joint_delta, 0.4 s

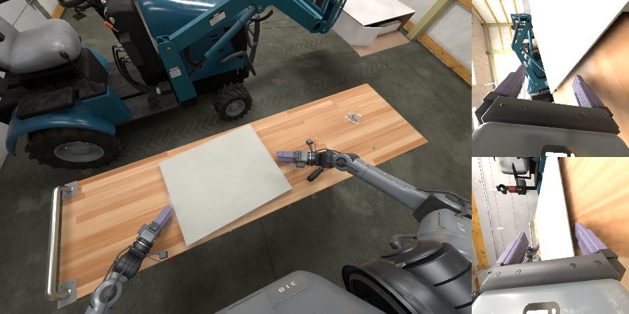R joints -12 62 -19 88 -23 40 -72, 431 -347 1022, 54 79 -29, 3 -36 -93, 94. L joints -30 48 -10 110 -17 15 103, 380 224 1022, 65 -70 -29, -3 37 -93, 94. Torso joints 623. Base. Camera 215 -23 1733, 38 -16 -91, -38 -93 0

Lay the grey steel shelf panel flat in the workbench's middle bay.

R539448471455485549507500 L545453464444493564506500
